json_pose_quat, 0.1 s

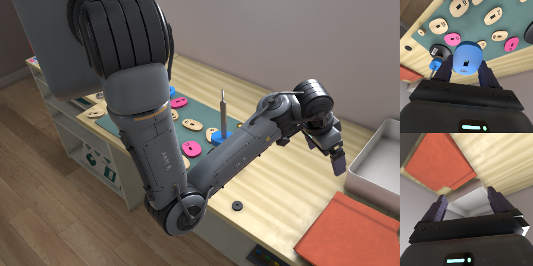R 469 -215 287, 34 0 -94, 0 100 0, 94. L 202 321 247, 27 -8 -96, 28 96 0, 59. Base. Camera -22 -716 948, 24 72 -65, 93 -37 -7
{"right": {"position": [0.469, -0.215, 0.287], "rotation": [0.174, 0.001, 0.985, -0.001], "gripper": 0.094}, "left": {"position": [0.202, 0.321, 0.247], "rotation": [0.140, 0.140, 0.980, -0.019], "gripper": 0.059}, "base": [0.000, 0.000, 0.000]}

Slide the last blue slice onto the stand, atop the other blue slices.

{"right": {"position": [0.469, -0.215, 0.286]}, "left": {"position": [0.230, 0.284, 0.276], "rotation": [0.135, 0.199, 0.970, -0.030], "gripper": 0.049}}
